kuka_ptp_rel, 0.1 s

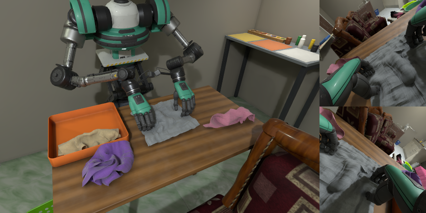R joints 40 30 -44 108 19 -76 47, 544 -87 15, 2 8 -100, 100 5 2, 39, tips 15 21 124, 21 75 125, 4 75 125, -13 76 122, -27 77 110. L joints 45 34 -51 110 19 -78 59, 533 86 15, 2 -9 -100, -100 -4 -1, 40, tips 15 -20 124, 21 -75 125, 4 -74 125, -13 -75 122, -27 -77 109. Torso joints 199. Base. Camera 1140 -333 541, -73 38 -56, 46 89 1

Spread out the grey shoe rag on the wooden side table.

R: PTP_REL {A1 0.05, A2 -0.01, A3 0.01, A4 -0.02, A5 0.04, A6 -0.03, A7 -0.03}
R: GRIP(33.8)
R: SET_thumb({thumb_x 0.0, thumb_y 4.8, thumb_z -0.9})
R: SET_middle({middle_x 0.0, middle_y -1.0, middle_z -0.5})
R: SET_ring({ring_x 0.0, ring_y -1.7, ring_z 0.0})
R: SET_little({little_x 0.0, little_y -1.7, little_z 0.0})
L: GRIP(38.6)
L: SET_thumb({thumb_x 0.4, thumb_y -3.4, thumb_z 0.0})
L: SET_middle({middle_x 0.1, middle_y 1.2, middle_z -0.6})
L: SET_ring({ring_x 0.0, ring_y 1.8, ring_z 0.0})
L: SET_little({little_x 0.0, little_y 1.8, little_z 0.0})
